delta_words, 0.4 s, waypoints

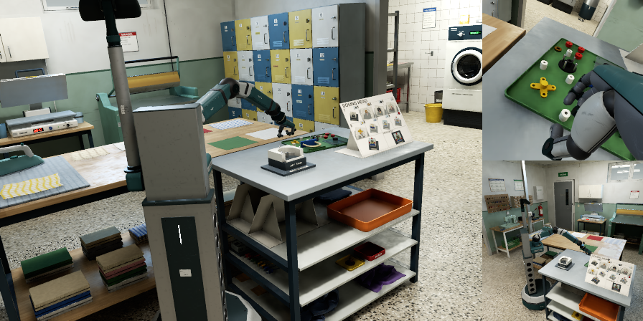R 210 558 2212, -14 94 32, 92 0 39, 21, tips 17 22 106, 17 72 107, 6 43 74. Base. Camera 624, -2 29 96, 100 8 0

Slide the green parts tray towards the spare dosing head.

R right 4 down 17 away 9 tipnear 5 ccw 6 tipright 3 close 1t500500500i499500500m500500501 B500500500
